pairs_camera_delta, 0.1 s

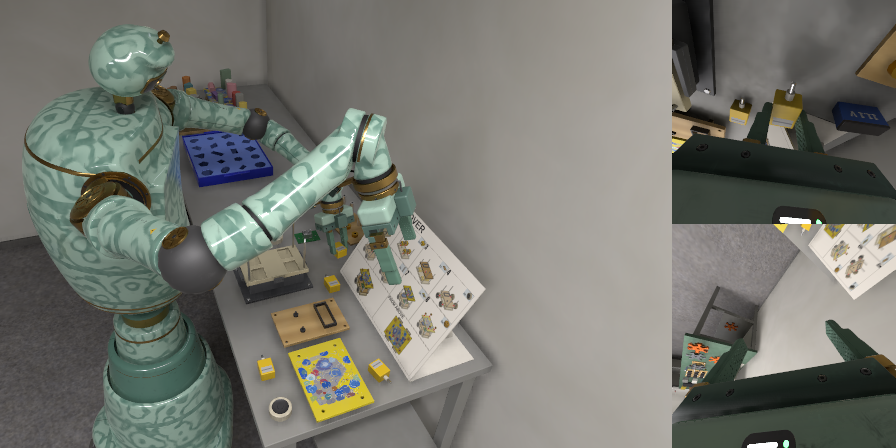R 107 49 808, 34 83 45, 31 -55 78, 110. L 10 71 1494, 14 93 33, 82 -30 49, 33. Base. Camera 1008, 6 -80 -59

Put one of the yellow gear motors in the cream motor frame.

R: position x=+0 y=+0 z=+0 | L: position x=-1 y=-4 z=-1 rotation rx=+0.0 ry=+0.0 rz=-0.1 grip=-12 | base forward=+0 left=+0 turn_left=+0.0
